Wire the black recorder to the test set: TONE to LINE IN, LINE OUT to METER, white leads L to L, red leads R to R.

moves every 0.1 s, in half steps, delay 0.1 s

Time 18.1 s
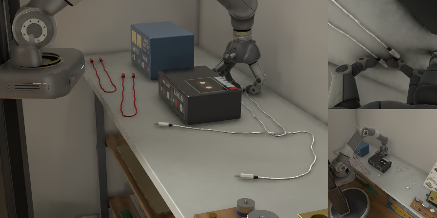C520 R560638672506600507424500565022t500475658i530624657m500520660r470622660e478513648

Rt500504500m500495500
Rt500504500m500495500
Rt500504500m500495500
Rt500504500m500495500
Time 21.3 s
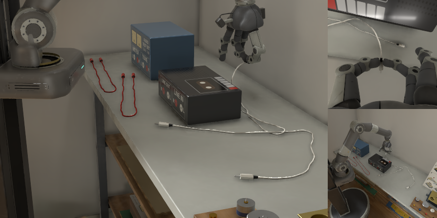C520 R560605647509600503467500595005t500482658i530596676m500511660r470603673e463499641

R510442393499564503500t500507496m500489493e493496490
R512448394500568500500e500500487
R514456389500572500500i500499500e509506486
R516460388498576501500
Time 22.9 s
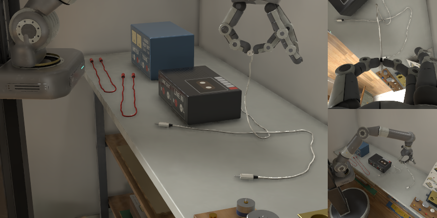C520 R545576555497600492590500457005t500482658i530594676m500511660r470603673e471506623

R408496428500574500500e486488487
R396500435501572502500
R393500443501570502500
R392504444498568501500
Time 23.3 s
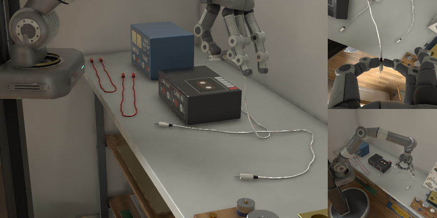C520 R520576538493600496547500412005t500482658i530594676m500511660r470603673e467503620

R399512449498564501500
R413524459500558500500
R445550477501542502500e513510500
R475578495499526503500
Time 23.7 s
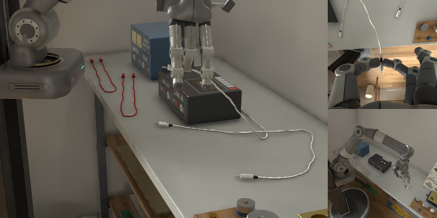C520 R504582531492600500512501401005t500482658i530594676m500511660r470603673e466502619

R504602512
R516612519498502501500
R518610518500500500500
R516602514
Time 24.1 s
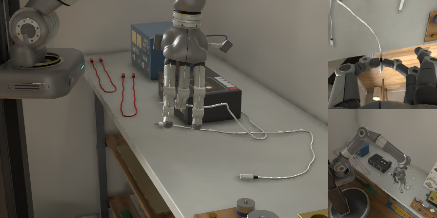C520 R506606534491600500507500400005t500482658i530594676m500511660r470603673e473508620

R509592509
R505582504e530532500
R502574504
R501570502
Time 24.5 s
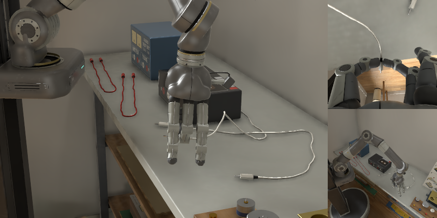C520 R508627535491600500507501400005t500482658i530594676m500511660r470603673e480516619

R498560501
R498548501
R500532500
R500522500t500504498m500493496r500504498
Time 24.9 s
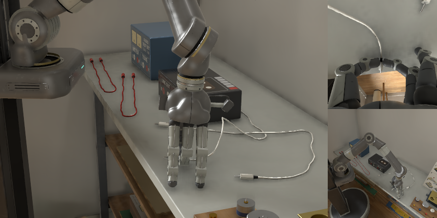C520 R508635535492600498507499400005t500482658i530596675m500511660r470603673e483520618

R500520500t500501499m500497498r500501499
Rt500499500m500501500r500499500
R500514500t500498500m500502500r500499501
Rt500496500m500504500r500496502
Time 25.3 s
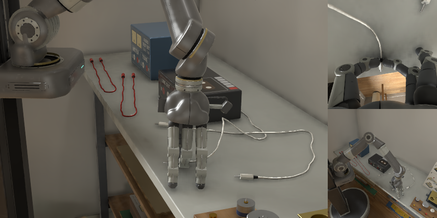C520 R508636535493600495507496400006t500482658i530596675m500511660r470603673e483519619

Rt500495500m500505500
Rt500494500i500511495m500508500r500511493
Rt500497500i500518491r500516489
Rt500499500i500520488r500515490
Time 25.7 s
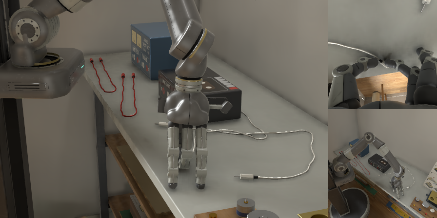C520 R508637535493600496507497400019t500476658i530607670m500518660r470610669e483520619

Rt500501500i500518487m500502500r500511492
Ri500514488r500509492
Ri500512489r500506494
Ri500502498
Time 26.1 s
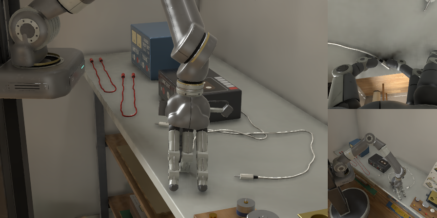C520 R507638535491600499507500400020t500477658i530625657m500520660r470619662e484521617

Ri500501499r500505496
hold
R500496500i500501499
R501490502r500504496
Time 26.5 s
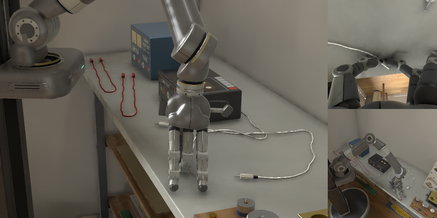C520 R507638535491600500507500400020t500477658i530624658m500520660r470622659e483521617

R499482507
R498474522
R494470544r500504496
R490472566498502501500
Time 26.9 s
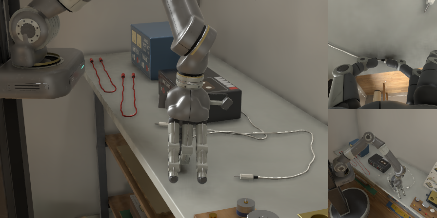C520 R507632540491600500507500400020t500477658i530624658m500520660r470621660e481516621

R487476588e474462575
R487480604500502500500e466460581
R485482609e458460580
R483484610501502502500e453462579
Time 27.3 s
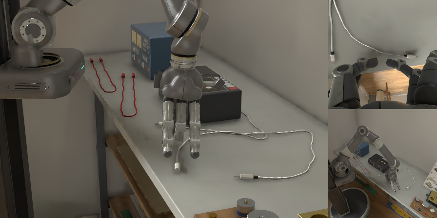C520 R503627565492600498505499400020t500477658i530624658m500520660r470621660e473507639

R486486611499502503500
R488486608499502503500
R487488601501502502500
R490490584501502502500
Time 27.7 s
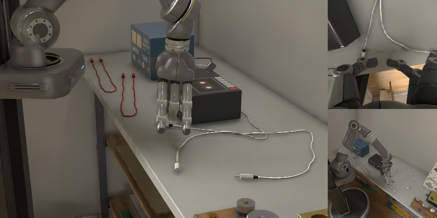C520 R500624588491600498504498400020t500477658i530624658m500520660r470621660e460499654

R492492563
R497496542
R499498521
R500500509
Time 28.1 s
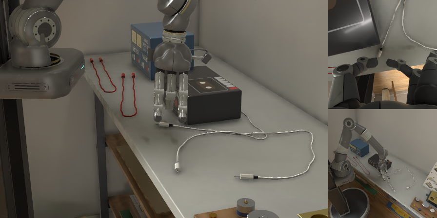C520 R500623596491600498503498400020t500477658i530624658m500520660r470621660e454497660

R499500503
hold
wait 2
R500506500500502500500
R500514500
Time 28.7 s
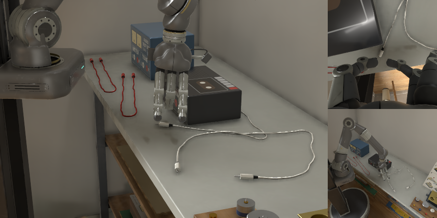C520 R499624596491600498503498400020t500477658i530624658m500520660r470621660e455498660

R500530500
R498542501500502500500
R498548501
R498546501499502498500
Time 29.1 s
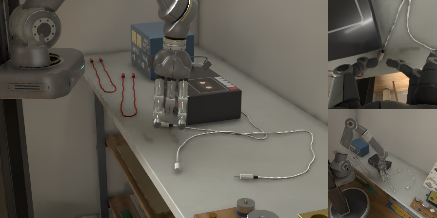C520 R499631596490599498502498400020t500477658i530624658m500520660r470621660e460501659

R498538501
R500530500t500504500i500501499m500496500r500503497
R500518500t500505500m500495500
R500508500t500505500m500495500
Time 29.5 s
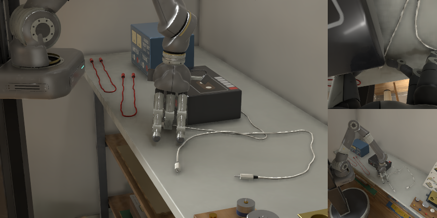C520 R499639597491600498501498400016t500479657i530623658m500519660r470621660e464504659

R500506500m500495500r500504496
Rt500502501m500496501
Rt500499500m500498499r500504496
Rt500504498i500498501m500492496r500501499
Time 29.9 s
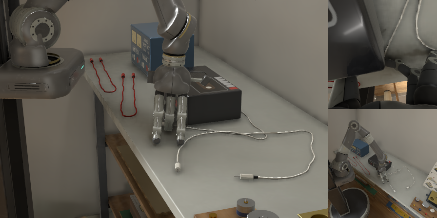C520 R499639597491600498501498400009t500482657i530623659m500514660r470620661e464504659

Rt500508496i500495504m500486492r500498502
Rt500509496i500491507m500485492r500494504
Ri500490508r500493505
Ri500490508m500486493r500493505
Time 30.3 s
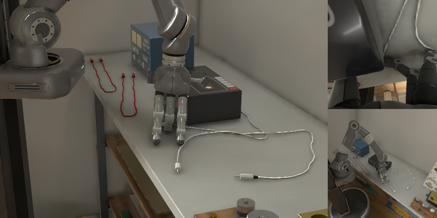C520 R499639596492600497501497400005t500483656i530619662m500512658r470614666e464504659

Rt500509496i500491507r500492505
Ri500491507r500492505
Rm500486492r500492505
Rm500485492r500492505
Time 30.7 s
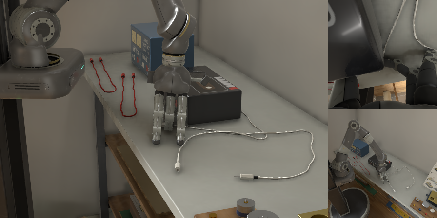C520 R499639596492600496501496400005t500483657i530616664m500512659r470610669e464504660

R498502505
R498496505507502501500e502500495
R497482504507506501500
R496462502505514502500t500510496i500494504r500494503
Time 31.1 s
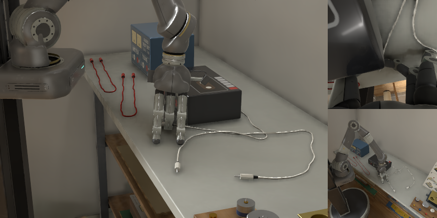C520 R499637597491600497499497400005t500483657i530611669m500511659r470604672e463504661

R495434498504530500500
R495412498503546501500t500510495r500496502
R493398499503558501500r500496502
R492394497501566502500
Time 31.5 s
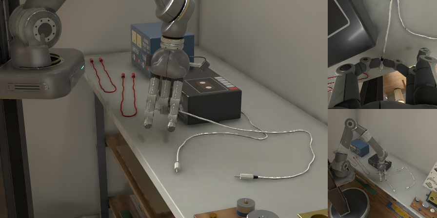C520 R498622596491600501473498404004t500484657i530604673m500511659r470600674e454498663

R492404497501570502500e475496531
R494426501501570502500r500498501
R494460505500572504500
R492492506500574504500
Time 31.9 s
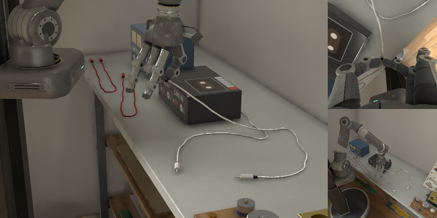C520 R496604597493600505428498431004t500484657i530604673m500512660r470597676e451500671

R494522510502576504500
R493538513503576505500
R492544511503576505500
R493546513502576504500
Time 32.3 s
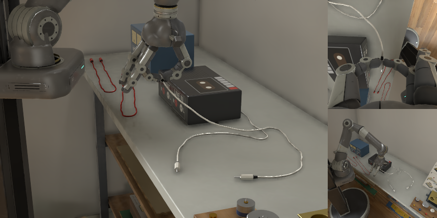C520 R495609599494599510402496483004t500484657i530604673m500512660r470596676e462512678

R493546513502576504500
R493544513504576503500
R493544513504576503500
R493544513503574501500
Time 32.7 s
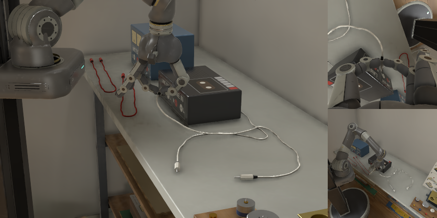C520 R494619602499599515409493541004t500484657i530604673m500512660r470596676e471527685

R493544513504574500500
R495540512504570500500
R496534509503558501500
R495526507503542501500
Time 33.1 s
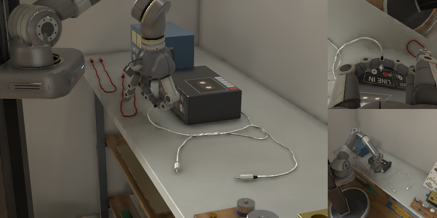C520 R493628604507599516444491583004t500484657i530604673m500512660r470596676e476542690

R497514504502524499500
R498506501502512499500
hold
hold
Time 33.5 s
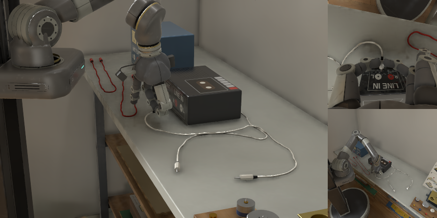C520 R492631605510598516460489591004t500484657i530604673m500512660r470596676e477546691

R500500500
hold
Rt500509495m500484490r500499500
R503500501
R510502502500504500500
R518504504498508501500
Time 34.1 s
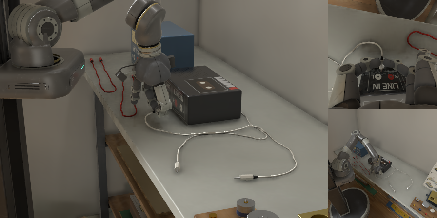C520 R493631606510598516461489591004t500484657i530604673m500512660r470595676e477546692

R526506507498510501500
R530504509500508500500
R526502507500504500500
R521500505
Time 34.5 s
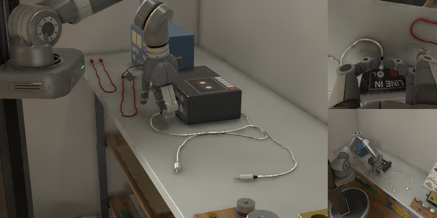C520 R499632607510598514466490593004t500484657i530604673m500512660r470595676e477551694

R513500504
R511498503
R511496503502496499500
R512494505502494499500
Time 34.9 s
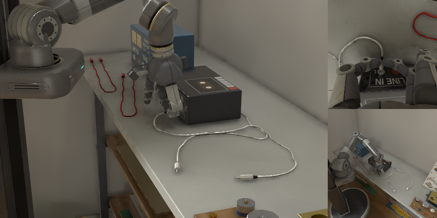C520 R501632608509598515463490592004t500484657i530604673m500512660r470595676e477550694

R512494505500494500500
R512494505500496500500
R509494504502498499500
R506496503502498499500
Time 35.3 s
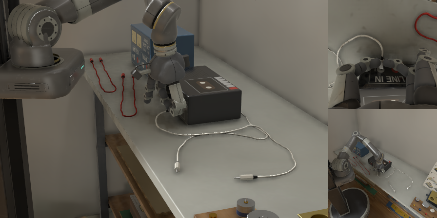C520 R502631608508599515459490591004t500484658i530604673m500511660r470594677e477549694

hold
hold
R505498504
hold
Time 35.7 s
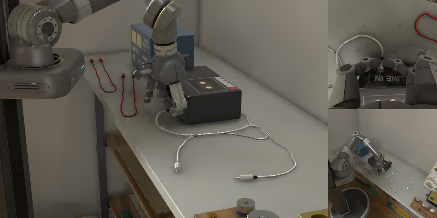C520 R502631608508599515458490590004t500483658i530604673m500511660r470594677e477549694

hold
R507498505502498499500
R507498505502496499500
hold
hold
